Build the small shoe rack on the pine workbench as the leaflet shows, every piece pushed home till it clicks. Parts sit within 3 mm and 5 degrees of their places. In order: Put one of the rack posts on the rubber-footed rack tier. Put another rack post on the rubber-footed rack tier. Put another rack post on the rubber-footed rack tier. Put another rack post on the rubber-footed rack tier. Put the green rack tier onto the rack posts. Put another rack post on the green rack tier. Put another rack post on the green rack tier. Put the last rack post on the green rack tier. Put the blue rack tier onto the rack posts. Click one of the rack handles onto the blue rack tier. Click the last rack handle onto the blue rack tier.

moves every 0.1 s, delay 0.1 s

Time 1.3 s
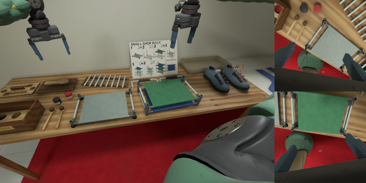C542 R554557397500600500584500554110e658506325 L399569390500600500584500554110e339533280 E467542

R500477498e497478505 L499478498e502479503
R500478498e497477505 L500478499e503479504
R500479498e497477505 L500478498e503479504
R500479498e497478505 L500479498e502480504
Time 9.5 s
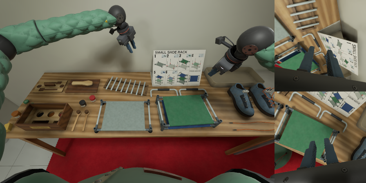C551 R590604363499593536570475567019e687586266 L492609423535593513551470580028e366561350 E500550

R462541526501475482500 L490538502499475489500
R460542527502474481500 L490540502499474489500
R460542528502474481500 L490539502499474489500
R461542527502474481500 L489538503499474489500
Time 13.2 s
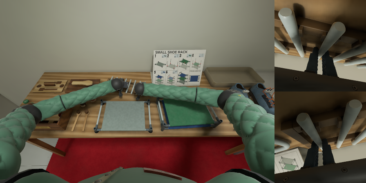C551 R514694419516570569403500523010e618626334 L472694430516571569403500523011e364633317 E500550

R502476473488499502500 L488478466487497501500
R503476460482498502500 L482481452481496500500e478478498
R504477452477497502500 L479483443476495500500e476476496
R504478447474497503500 L477484439474495501500e477478494
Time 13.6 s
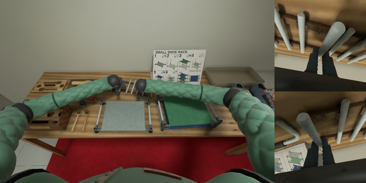C551 R515685409513581557402501521010e624621333 L467686417513581557402503519011e356626315 E500550

R504477444473497503500 L477484435473495501500e478480492
R504478442473497503500 L477484435473495501500
R504480442473497503500 L477484435472495501500
R505483440473497503500 L476485434472495501500
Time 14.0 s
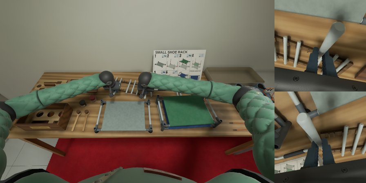C551 R517676387508596526401504515010e631617332 L457679392510596525401507510011e346618311 E500550

R505487438472497502500 L476487433472495501500
R505490437472497502500 L477489433473495501500
R505493436472497503500 L477490433473494501500e482488483
R506495436473497503500 L476490432472494501500
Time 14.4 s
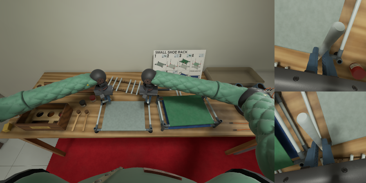C551 R518670363504599489401505509010e635617328 L448673366508599489400508500011e337613304 E500550

R506495437473497503500 L476490432472495501500
R506496439473497503500 L478490435473495500500
R505499445474497503500 L480493442474495500500
R504503454476497503500 L483498450476495501500
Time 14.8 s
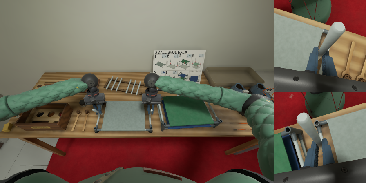C551 R521668338501589454400503504010e639622322 L438669339510588454401505489011e329608294 E500550

R503506467480498502500e499509494 L488503464480496501500
R502506480486499501500e499501501 L494506477486498501500
R501504491493499501500e499497504 L498505490493499500500
hold
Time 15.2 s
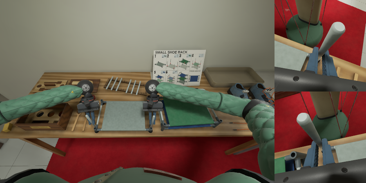C551 R522669324500572431400500500010e640625319 L432669324512573432401500483011e326608288 E500550

hold
hold
R501501499
hold
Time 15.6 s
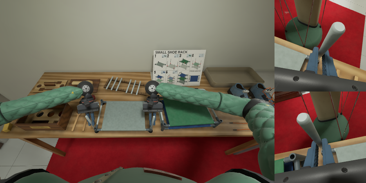C551 R522669323500571430400500500010e640625319 L432670323512571431402500483011e326608287 E500550

R502502499 L501501498
hold
hold
hold
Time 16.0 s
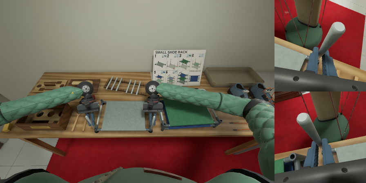C551 R522670323500571430400500500010e640625319 L432670323512571431402500483011e326608287 E500550

R501501499 L501501500
R500503500499500500500 L501503500499500500500
R500505501 L500505500
R500505501 L500506500
R500505500 L500506500
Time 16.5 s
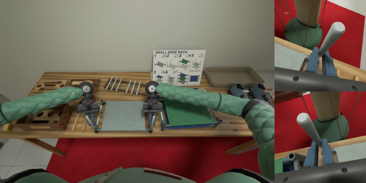C551 R522671323500570429400500500010e640625319 L432671323512570430402500483011e326609288 E500550

R501506499 L501506499
R501507499 L501506499
R501508499 L501506499
R501508498 L501507499
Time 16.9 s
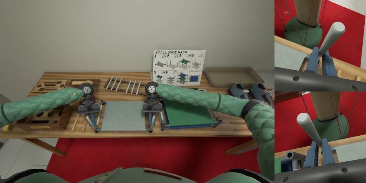C551 R522673324500570429400500500010e639626319 L432674323512570430402500483011e326610288 E500550

R501508498 L501507499
R501507499 L501506499
R501507499 L501506499
R501506499 L501506499
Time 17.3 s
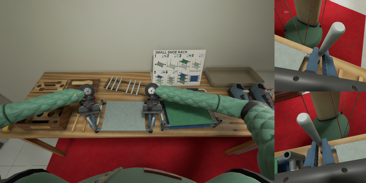C551 R522676323500570429400500500010e639627318 L432676323512570430402500483011e327611287 E500550

R501506498 L501506499
R501507498 L501506498
R501508498 L501507498
R501508498
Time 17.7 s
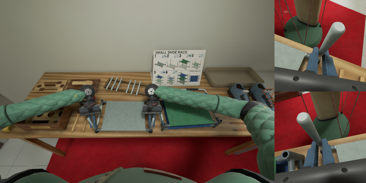C551 R522677324500570429400500500010e639628318 L432678324512570430401500483011e327612288 E500550

hold
hold
R501505498500500500510 L501504498500500500510
R501503499500500500514 L501502499500500500514
R501502499 L501500499
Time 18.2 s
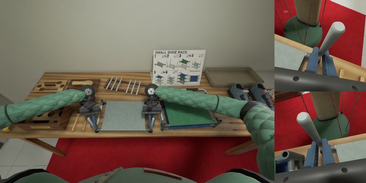C551 R522677324500570429400500500014e638628318 L432678324512570430401500483017e327612288 E500550

R501498500 L500497500
R501497504 L499497505
R500496512501500500500 L499496513501500500500
R499494526502501500500 L499493529503500500500
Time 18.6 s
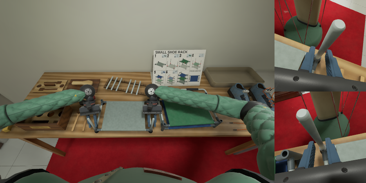C551 R522677324500570429400500500024e638628318 L432677324512570430401500483025e327612288 E500550

R499493537505501500500 L499493543507501500504
R496497547512501499500 L505498553514503500500
R493501552519502498504e488485522 L512503558521504500500e516500528
R490507556525503497500e487484522 L517507563527505500500
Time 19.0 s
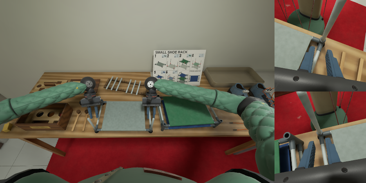C551 R521675339500576435400500501024e636624323 L432675340511577437401502485029e331612294 E500550

R489510557529504496500 L519509564530506500500
R488511559532504496500 L521510565531507499500
R488510559533503497500 L522510565532507499500
R488509560533503497500 L522510566532506499500
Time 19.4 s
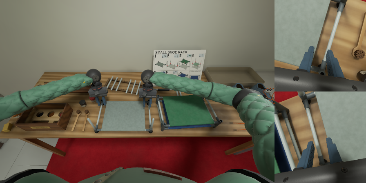C551 R516678362502595468400504507028e630619331 L439679367508595471400507495029e337612304 E500550

R488509560533504496500 L523509566533506499500
R488508561533504496500 L523508567533506499500
R488508560533504497500 L523507567533506499500
R488508558533503497500 L523507564532506499500e520514512
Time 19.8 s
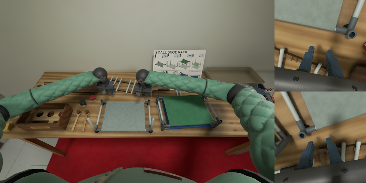C551 R511682388507599512401505514028e624617336 L448682395509599514401508507029e344617310 E500550

R488507559533503496500 L523506564533507499500e521516511
R489505553530503497500 L521504559531506499500e521518509
R491505547527503498500 L519504552527505499500
R494504533521502498500 L515502537520504500500
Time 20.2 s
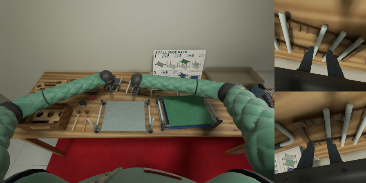C551 R506684412513584552402503520028e616618340 L457685421513584553402504518029e352623314 E500550

R496502520514501499500 L510501522513503500500
R498500509 L505501510507501500500
R500500502503500500500
hold
